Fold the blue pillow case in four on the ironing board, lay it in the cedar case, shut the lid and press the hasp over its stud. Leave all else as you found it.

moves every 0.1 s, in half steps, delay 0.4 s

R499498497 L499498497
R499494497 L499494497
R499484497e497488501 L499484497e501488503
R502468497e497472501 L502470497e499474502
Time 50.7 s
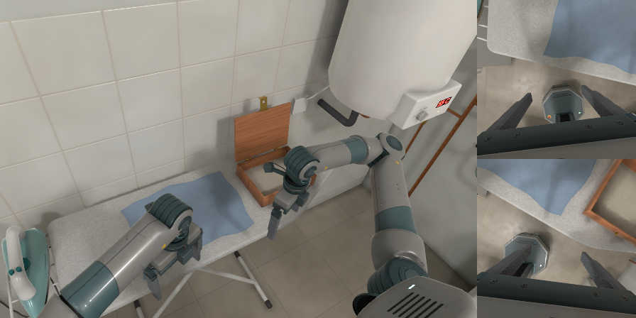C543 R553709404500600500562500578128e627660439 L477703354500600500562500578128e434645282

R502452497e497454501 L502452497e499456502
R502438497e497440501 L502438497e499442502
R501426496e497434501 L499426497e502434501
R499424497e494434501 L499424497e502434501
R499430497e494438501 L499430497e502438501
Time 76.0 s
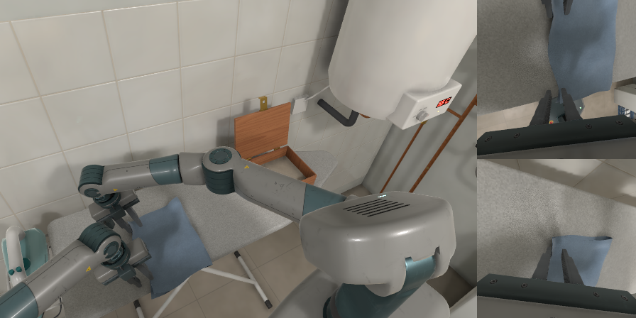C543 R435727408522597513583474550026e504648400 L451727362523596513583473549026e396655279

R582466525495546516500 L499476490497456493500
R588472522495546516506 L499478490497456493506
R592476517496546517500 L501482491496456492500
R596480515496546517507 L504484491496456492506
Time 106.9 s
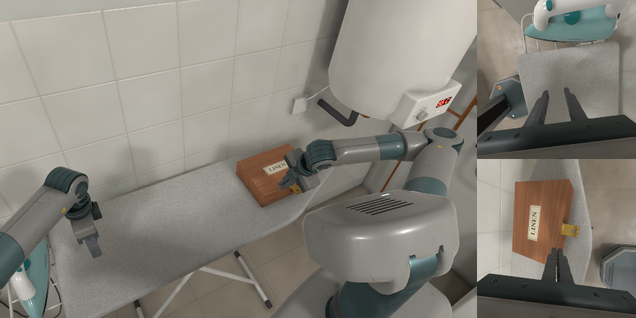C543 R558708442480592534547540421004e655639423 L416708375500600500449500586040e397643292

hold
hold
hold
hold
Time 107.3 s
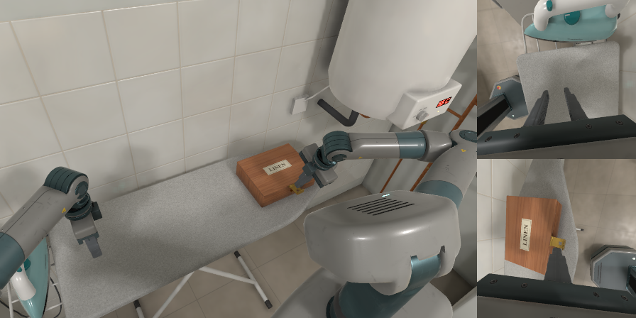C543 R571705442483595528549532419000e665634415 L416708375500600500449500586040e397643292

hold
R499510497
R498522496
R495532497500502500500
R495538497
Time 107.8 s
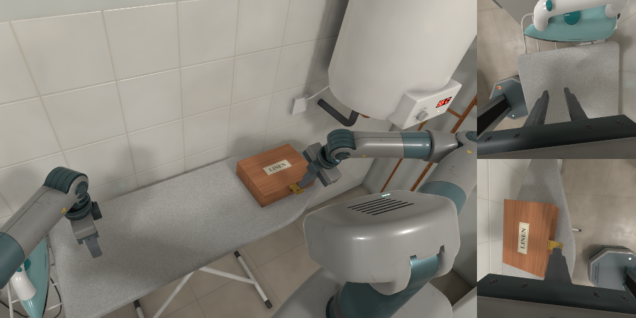C543 R573705442484595527549531418000e668632412 L416708375500600500449500586040e397643292

R497542493503502502500
R501546491507502504500
R501552491510500507500
R498556499513500506500
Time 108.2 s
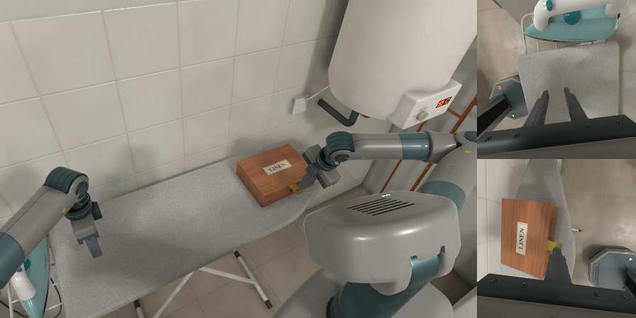C543 R573708442484595527549531418000e667633413 L416708375500600500449500586040e397643292

R492558509513500506500
R487556520512500508500
R481546528508500505500
R480536530
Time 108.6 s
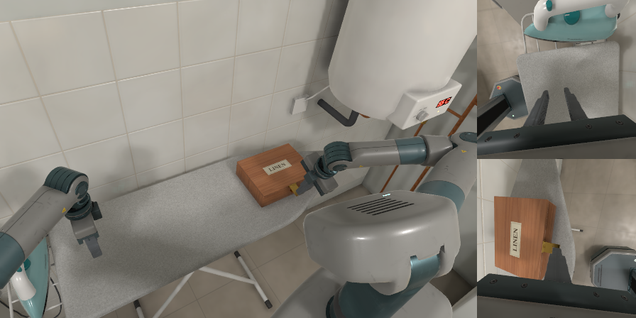C543 R573715441483594530547534419000e667634413 L416708375500600500449500586040e397643292

R482522527503500502500
R486514522
R491508513
hold
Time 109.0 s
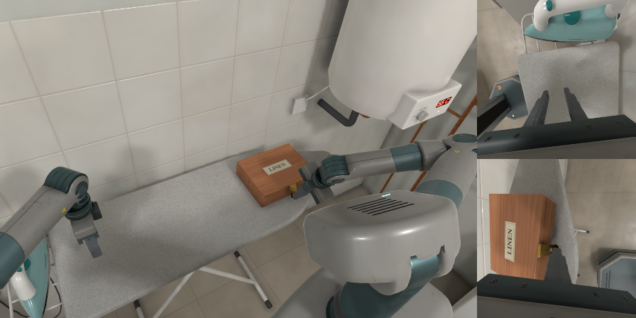C543 R571724444479591535546541421000e666636414 L416708375500600500449500586040e397643292

hold
hold
R506490487497500498500
R514474471493500496510
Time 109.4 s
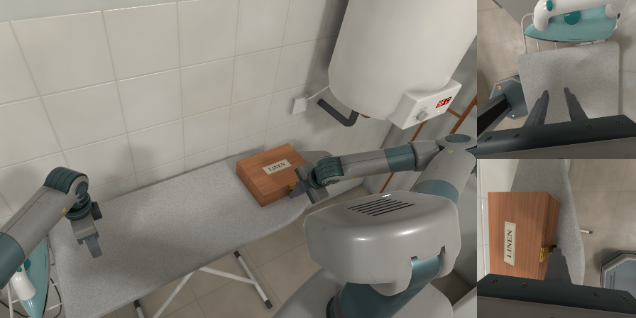C543 R569727448479591537545542422000e663638416 L416708375500600500449500586040e397643292

R516448458485498490500
R512424456480498487530
R505412460477498485500
R499410468475498486526
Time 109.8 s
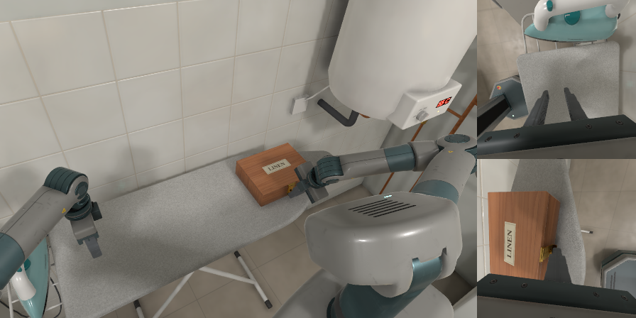C543 R569727448479591536545542421000e663638416 L416708375500600500449500586040e397643292

R492410476477498487500
R490408482479498489515
R488412485483498489500
R489424488487498491500
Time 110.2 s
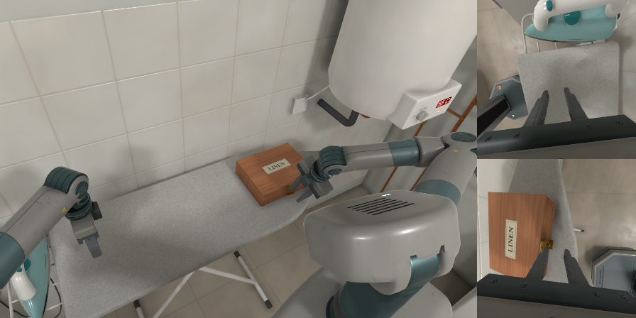C543 R571718442484595528548532418039e664636416 L416708375500600500449500586040e397643292

R492448490490500493500e475494524
R496470495
hold
hold
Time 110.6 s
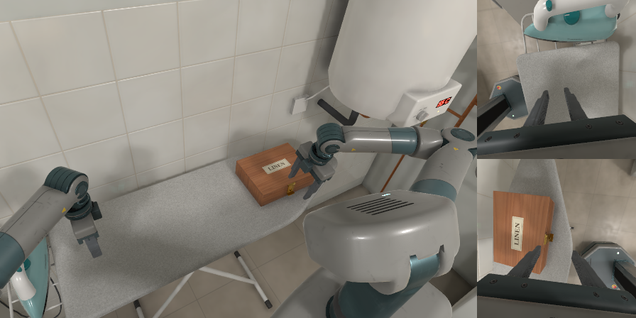C543 R570704440490598516550519416080e661635419 L416708376500600500449500586040e397643292

hold
R499498497
hold
hold
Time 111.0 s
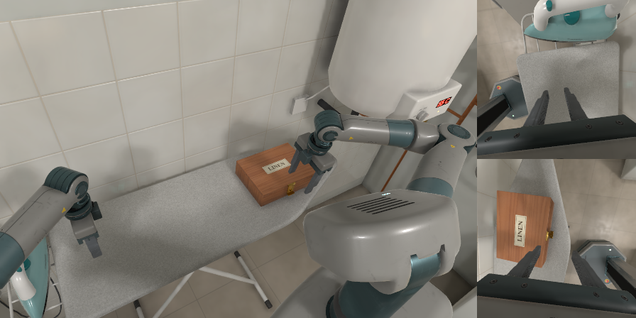C543 R569698439493599512551514415080e658634421 L416708375500600500449500586040e397642292

hold
R499500497
hold
hold
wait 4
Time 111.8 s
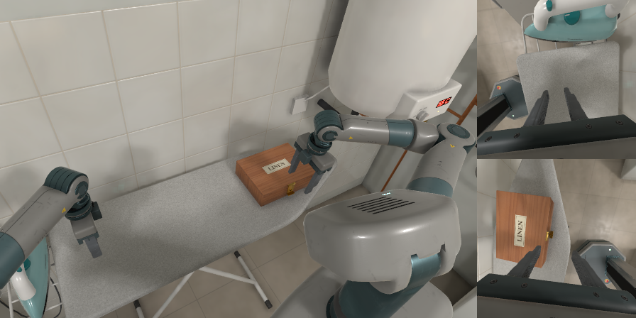C543 R569698439493599512551514415080e658634421 L416708375500600500449500586040e397642292

hold
hold
hold
hold
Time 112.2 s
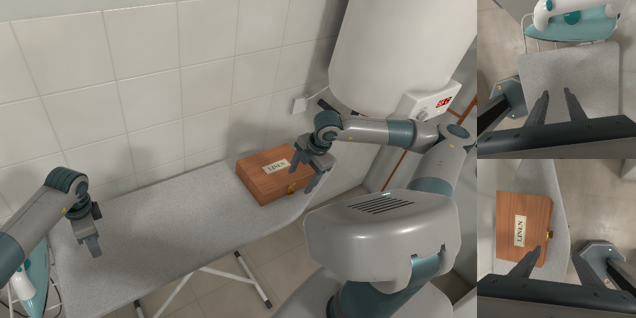C543 R569698439493599512551514415080e658634421 L416708375500600500449500586040e397642292

hold
hold
hold
hold
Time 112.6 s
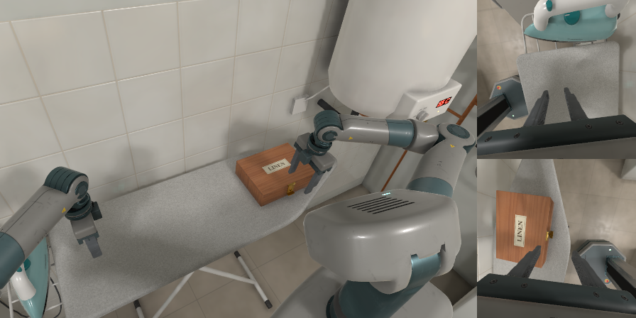C543 R569698439493599512551514415080e658634421 L416708375500600500449500586040e397642292

done
